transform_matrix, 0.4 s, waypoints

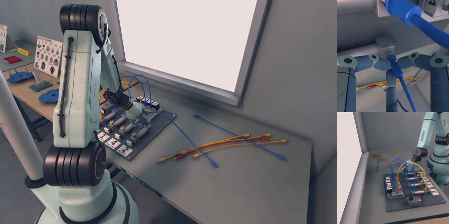R 413 149 66, 42 -34 -84, 74 -41 53, 14, tips 0 -13 127, 14 8 130, -14 5 131. Base. Camera -120 -369 693, 65 46 -60, 57 -82 -1
matrix: 0.528 0.740 0.416 0.413 0.845 -0.414 -0.337 0.149 -0.077 0.530 -0.845 0.066; gripper: 0.014; thumb: 0.000 -0.013 0.127; index: 0.014 0.008 0.130; middle: -0.014 0.005 0.131
base: 0.000 0.000 0.000

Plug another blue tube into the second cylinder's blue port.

matrix: 0.536 0.757 0.375 0.417 0.844 -0.461 -0.275 0.145 -0.035 0.463 -0.885 0.092; gripper: 0.011; thumb: 0.000 -0.013 0.132; index: 0.013 0.008 0.132; middle: -0.013 0.007 0.132
